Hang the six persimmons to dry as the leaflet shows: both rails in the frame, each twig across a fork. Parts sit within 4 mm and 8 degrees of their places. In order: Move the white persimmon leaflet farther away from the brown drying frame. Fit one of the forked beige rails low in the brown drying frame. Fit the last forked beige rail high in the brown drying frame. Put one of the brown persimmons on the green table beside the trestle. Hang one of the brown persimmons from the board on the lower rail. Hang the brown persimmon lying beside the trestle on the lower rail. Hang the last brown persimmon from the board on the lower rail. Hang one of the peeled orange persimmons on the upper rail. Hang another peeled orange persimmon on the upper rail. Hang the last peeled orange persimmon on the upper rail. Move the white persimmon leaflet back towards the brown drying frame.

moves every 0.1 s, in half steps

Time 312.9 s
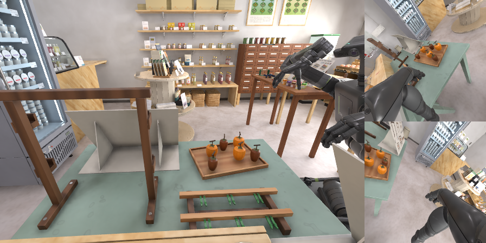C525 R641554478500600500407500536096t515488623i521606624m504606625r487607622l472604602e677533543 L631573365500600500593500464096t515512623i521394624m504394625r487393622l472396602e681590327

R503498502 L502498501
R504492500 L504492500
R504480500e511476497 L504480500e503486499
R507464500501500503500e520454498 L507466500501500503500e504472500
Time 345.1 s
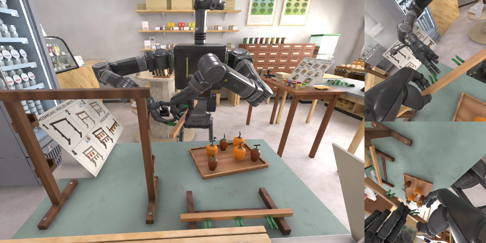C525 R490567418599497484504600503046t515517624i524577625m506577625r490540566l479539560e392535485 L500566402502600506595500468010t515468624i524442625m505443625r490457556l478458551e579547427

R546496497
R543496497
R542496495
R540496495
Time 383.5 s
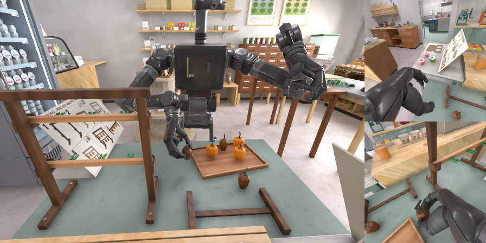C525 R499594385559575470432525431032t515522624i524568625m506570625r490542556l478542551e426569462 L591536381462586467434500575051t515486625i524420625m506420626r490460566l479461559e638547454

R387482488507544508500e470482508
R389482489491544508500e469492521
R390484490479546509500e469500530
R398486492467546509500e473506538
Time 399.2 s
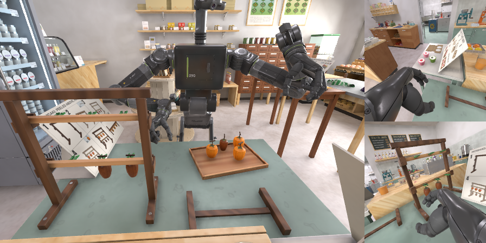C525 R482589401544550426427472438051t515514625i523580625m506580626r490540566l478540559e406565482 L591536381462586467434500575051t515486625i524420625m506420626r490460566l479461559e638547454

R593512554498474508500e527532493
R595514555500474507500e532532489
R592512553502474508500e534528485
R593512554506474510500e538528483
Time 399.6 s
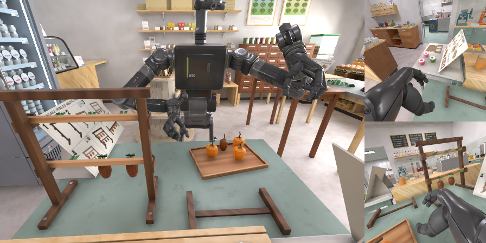C525 R501592412554553435441468426051t515514625i523580625m506580626r490540566l478540559e413572480 L591536381462586467434500575051t515486625i524420625m506420626r490460566l479461559e638547454

R593510554507474511500e543528478
R593510554508474509500e548528477
R594512552510474510500e552528475
R593510551513474510500e558528471
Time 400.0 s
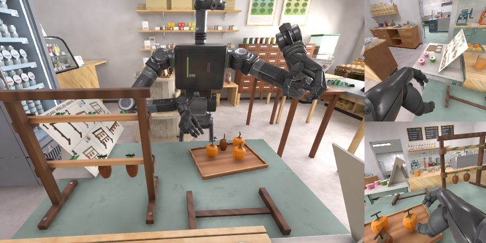C525 R521594424560562449458470415051t515514625i523580625m506580626r490540566l478540559e423578475 L591536381462586467434500575051t515486625i524420625m506420626r490460566l479461559e638547454

R591510550513476510500e561526471
R580508546511478509500e556522475
R562506536508482507500e548514481
R534504522504490505500e528508488
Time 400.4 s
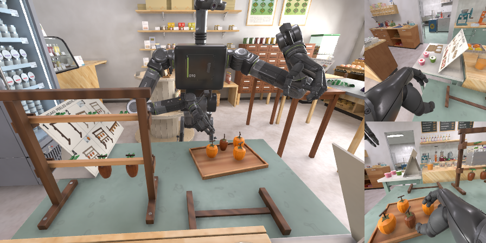C525 R536596432562568462472474408051t515514625i523580625m506580626r490540566l478540559e434583470 L591536381462586467434500575051t515486625i524420625m506420626r490460566l479461559e638547454

R511500509
hold
hold
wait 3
R497498501
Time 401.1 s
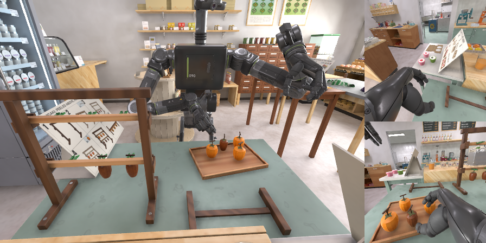C525 R536597433562569462472474408051t515514625i523580625m506580626r490540566l478540559e436583470 L591536381462586467434500575051t515486625i524420625m506420626r490460566l479461559e638547454

R496498500
hold
hold
hold
R516514496501510498500
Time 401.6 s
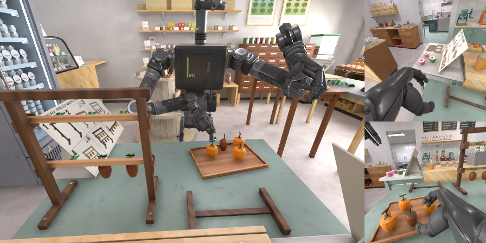C525 R536596433562569462472474408051t515514625i523580625m506580626r490540566l478540559e435583470 L591536381462586467434500575051t515486625i524420625m506420626r490460566l479461559e638547454

R534528490501518498500
R546544480
R546548473500506500500e551514495
R538544471
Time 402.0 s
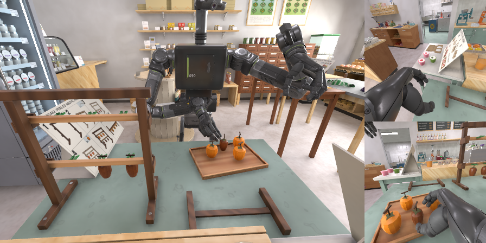C525 R544605429559568457464475410051t515514625i523580625m506580626r490540566l478540559e446588471 L591536381462586467434500575051t515486625i524420625m506420626r490460566l479461559e638547454

R528532479
R513518489
R504506498
hold
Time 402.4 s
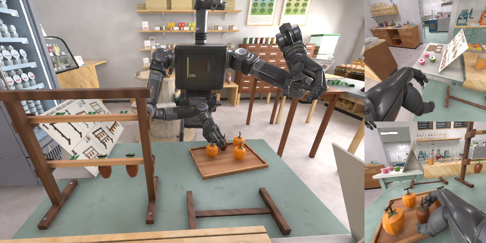C525 R548609426559568457464475410051t515514625i523580625m506580626r490540566l478540559e450589470 L591536381462586467434500575051t515486625i524420625m506420626r490460566l479461559e638547454

hold
Rt500506500i500494500m500494500
Rt500511500i500489500m500488500
Rt500512500i500488500m500487500
Rt500511500i500488500m500488500
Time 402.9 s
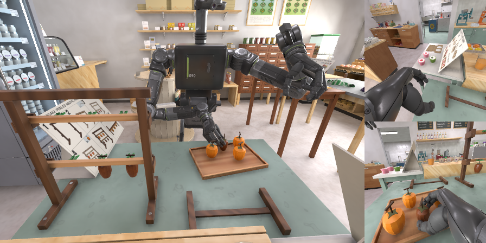C525 R548609426559568457464475410036t515520625i524572626m506571626r490540566l478540559e450589470 L591536381462586467434500575051t515486625i524420625m506420626r490460566l479461559e638547454

Rt500504499i500498499m500499499r500500499
Rt501511497i499498498m500498497r500500497l501500498
Rt501516496i499496498m500497497
Rt501514497m500495498r500500497l501501497
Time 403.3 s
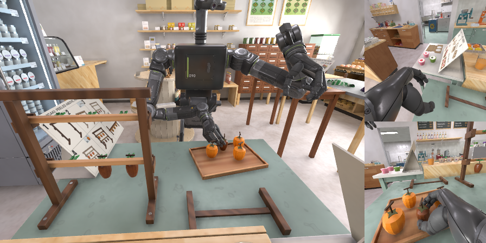C525 R548609426559568457464475410034t515522624i524572625m506571625r490540564l479540558e450589470 L591536381462586467434500575051t515486625i524420625m506420626r490460566l479461559e638547454

Rt501514497i499491499m500492498r500500497
Rr500500497l500500498
Ri499491498r500500497l500500498
hold
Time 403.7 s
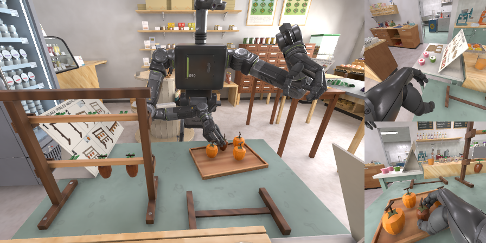C525 R548609426559568457464475410032t515523624i524570626m506570625r490540560l479540555e450589470 L591536381462586467434500575051t515486625i524420625m506420626r490460566l479461559e638547454

Rr500501497l500501498
R499494502
R499474502
R500448500t502515496r500501498l500501498e505490484
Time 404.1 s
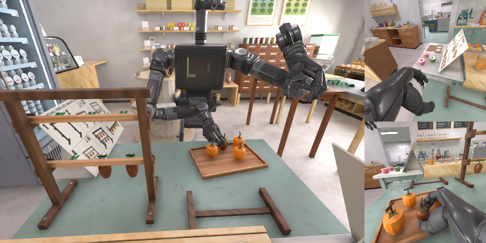C525 R548608426559568457464475410032t515522624i524570625m506569625r490541558l478541553e450588470 L591536381462586467434500575051t515486625i524420625m506420626r490460566l479461559e638547454

R498420499e509484473
R494402499e512482468
R475400495496506500500t502515497i499493499r499501499e502482473
R451412485492512498500e486482480
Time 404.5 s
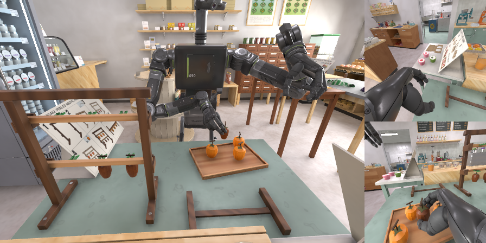C525 R547590425559568456463474411032t515522624i524570625m506569625r490542556l478542551e451585465 L591536381462586467434500575051t515486625i524420625m506420626r490460566l479461559e638547454

R424448476489518498500e457486498
R402480469488522497500e435490516
R395498467486526496500e427490527
R393504466484526495500e426488531
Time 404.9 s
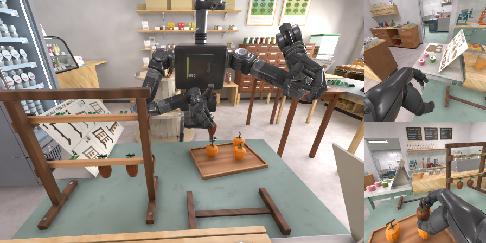C525 R529584419553563443450468419032t515523624i524570626m506569625r490543556l478542551e440582466 L591536381462586467434500575051t515486625i524420625m506420626r490460566l479461559e638547454

R395506467483526497500e430486533
R393506466485526498500e433482533
R393504466488526497500e438480531
R394504464489526496500e443480530
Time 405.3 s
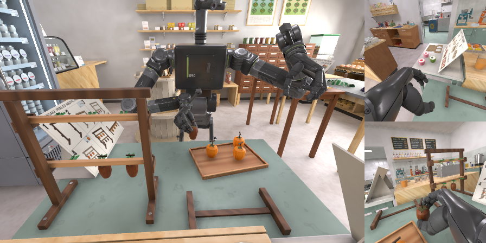C525 R507585411542555428436462433032t515523624i524570626m506569625r490543556l478542551e426579473 L591536381462586467434500575051t515486625i524420625m506420626r490460566l479461559e638547454

R396504465490528497500e452480527
R394504464492528498500e455478525
R394504464495528497500e459476523
R396504465498528496500e464478518
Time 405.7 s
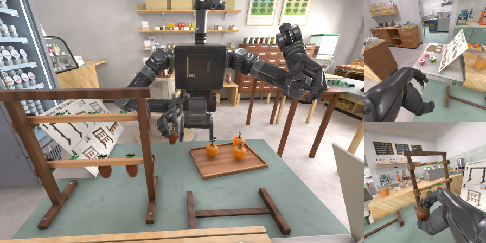C525 R486586403529550419424460448032t515523624i524570626m506569625r490543556l478542551e416574478 L591536381462586467434500575051t515486625i524420625m506420626r490460566l479461559e638547454

R394502464498530496500e469478517
R394502464500530496500e474478513
R394502464503530495500e476478509
R395502462505530496500e479478504
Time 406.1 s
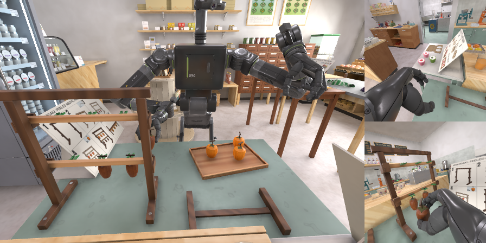C525 R464586395513550414414463465032t515523624i524570626m506569625r490543556l478542551e410570481 L591536381462586467434500575051t515486625i524420625m506420626r490460566l479461559e638547454

R397502463507530495500e483480502
R397500463510530494500e488480497
R397500463511532493500e490480494
R397500463511532493500e493482489
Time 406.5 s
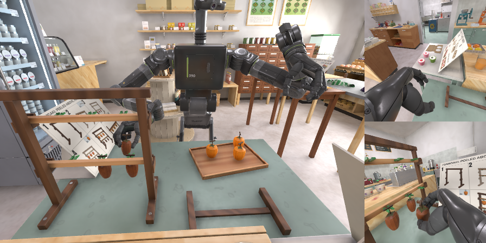C525 R442587387498555416407468482032t515523624i524570626m506569625r490543556l478542551e407565481 L591536381462586467434500575051t515486625i524420625m506420626r490460566l479461559e638547454

R397500463513532494500e496484486
R396500460513530494500e498484483
R398498457511530493500e504486477
R409500454510528494500e511490469
